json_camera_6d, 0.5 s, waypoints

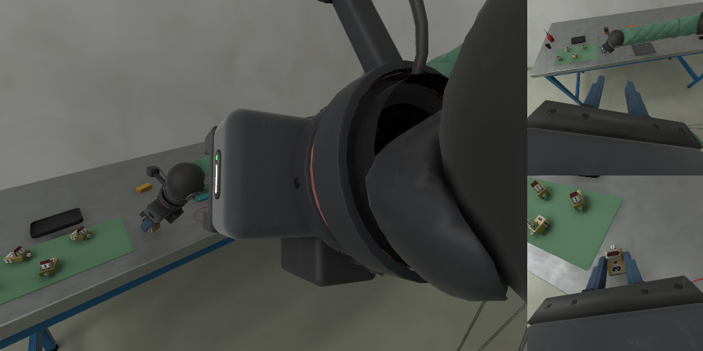R -310 129 736, -63 56 55, 36 -42 84, 29. L -7 14 222, -39 11 91, 92 5 39, 37. Camera 463, -5 -90 -43
{"right": {"position": [-0.310, 0.129, 0.736], "rotation": [-0.692, -0.719, -0.065, 0.356, -0.419, 0.835], "gripper": 0.029}, "left": {"position": [-0.007, 0.014, 0.222], "rotation": [0.001, -0.993, 0.118, 0.921, 0.047, 0.387], "gripper": 0.037}}

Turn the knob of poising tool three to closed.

{"right": {"position": [-0.294, 0.044, 0.702], "rotation": [-0.715, -0.586, -0.381, -0.144, -0.410, 0.900], "gripper": 0.000}, "left": {"position": [-0.124, 0.019, 0.380], "rotation": [-0.305, -0.949, -0.081, 0.951, -0.307, 0.017], "gripper": 0.036}}
